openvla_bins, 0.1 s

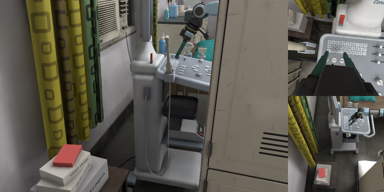R 177 -217 1297, -40 78 49, 25 -41 87, 50. Camera 851, -1 -91 -42

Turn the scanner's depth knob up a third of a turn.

145 134 123 126 132 120 158
